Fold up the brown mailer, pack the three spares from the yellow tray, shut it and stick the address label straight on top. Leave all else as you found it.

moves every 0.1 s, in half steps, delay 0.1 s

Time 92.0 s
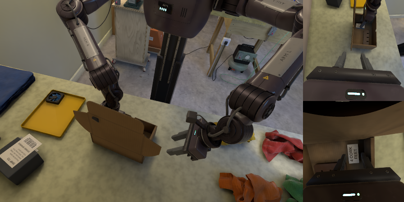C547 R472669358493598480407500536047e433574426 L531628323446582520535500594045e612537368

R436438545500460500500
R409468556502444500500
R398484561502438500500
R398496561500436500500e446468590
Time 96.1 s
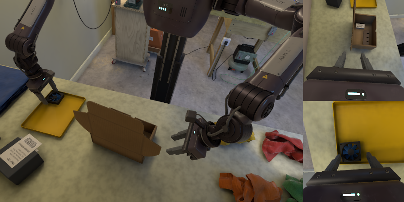C547 R393675406520598496484500401081e410561461 L530627323446582520535500594045e612537368

R501496506
R501498506
R502504502
R502508502
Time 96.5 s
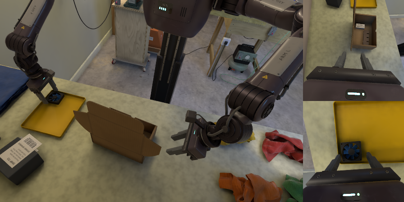C547 R393676406520598496484500401081e409561462 L530627323446582520535500594045e612537368

R502508500
R502510498
R502514496
R500518496498500500494
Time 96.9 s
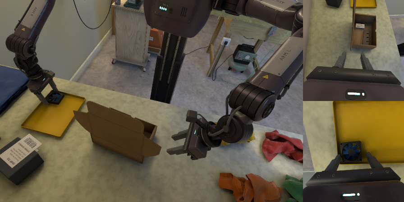C547 R393677406520598497484500401081e410562460 L531627323446582520535500594045e612537368

R500508498498500500500
hold
hold
R504496502500500500494
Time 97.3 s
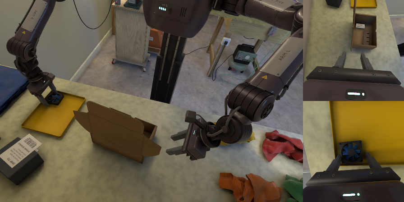C547 R393679405521598496484500401075e410563459 L530628323446582520535500594045e612537368

hold
R502498500500500500494
hold
R502498502500500500494
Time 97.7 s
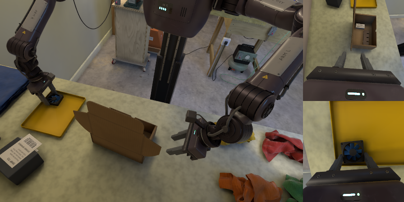C547 R393679405521598496484500401065e411564459 L530627323446582520535500594045e612537368

hold
hold
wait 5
R504468502
R510438501500502500500
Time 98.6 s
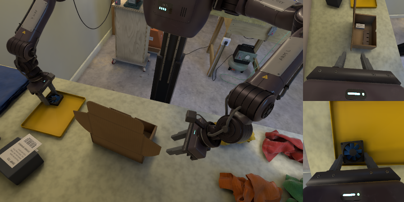C547 R393679405521598496484500401064e411564459 L530627323446582520535500594045e612537368

R537428487500518500500
R571436474500532500500
R594452462500542500500
R604466455500548500500
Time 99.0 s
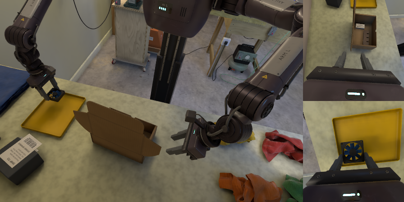C547 R401666402520598494471500404064e408557467 L530627323446582520535500594045e612537368

R608474455500550500500e501500488
R608474455500550498500
R606474455500550498500
R604476457500550500500
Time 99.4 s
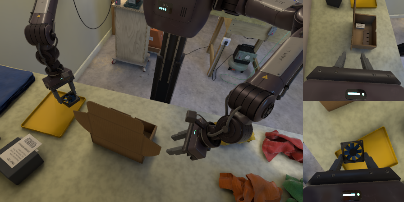C547 R423659391516598487438500421064e408557467 L530628323446582520535500594045e612537368

R606478455500550500500
R607482453500550498500
R605490449500550498500e529518420
R603496449500550500500e540520409
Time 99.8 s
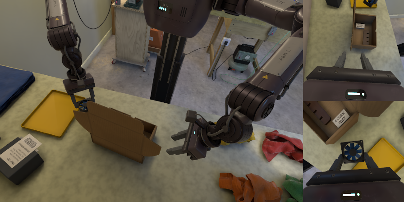C547 R446655380511598482414500450064e410561457 L530627323446582520535500594045e612537368

R603498447500548500500e550522406
R603500449500548500500
R601498449498550500500
R601496449498550500500
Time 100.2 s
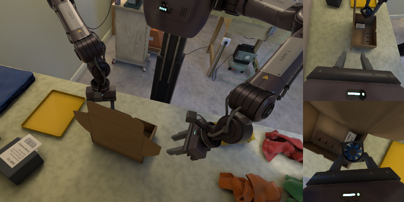C547 R469655368503598480401500485064e421565437 L530628323446582520535500594045e612537368

R603496449500550500500
R599504450500548500500
R582530455498540500500e602520441
R561560463498530500500e592526460
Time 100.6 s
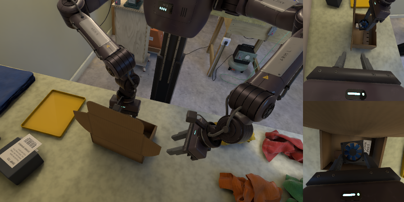C547 R491655356495598480402500522064e441571418 L531628323446582520535500594045e612537368

R530586479498516498500e566538484
R505596490e544540498
R492574497498500500500
R494544501
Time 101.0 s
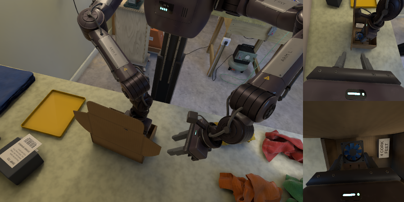C547 R500672349492598481407500536064e456578413 L531628323446582520535500594045e612537368

R498520504
hold
hold
hold
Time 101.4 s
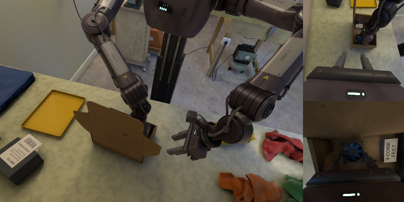C547 R499679349492598480407500536064e458581414 L531628323446582520535500594045e612537368

hold
hold
R496498504
R494496503
hold
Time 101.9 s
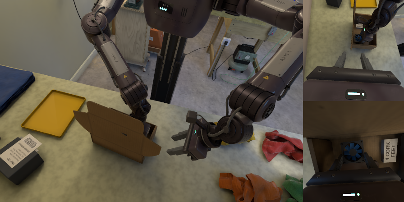C547 R499679349492598480407500536064e457581414 L531628323446582520535500594045e612537368

R498498502
hold
hold
R500498504500500500510
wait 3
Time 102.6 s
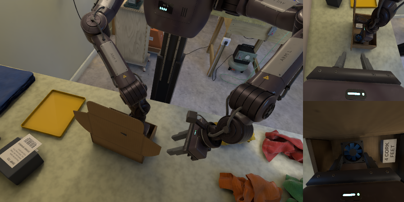C547 R498679349492598480407500536064e457581414 L531628323446582520535500594045e612537368

hold
hold
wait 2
R498486504
R498460504
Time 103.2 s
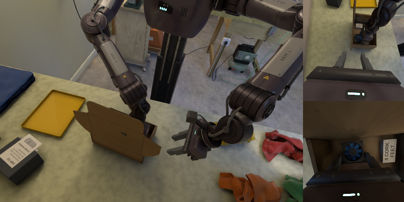C547 R498679349492598480407500536074e457581414 L531628323446582520535500594045e612537368

R498430504
R493404507500498500500
R479400516498488498494e447456505
R445424531492470495500e406460536
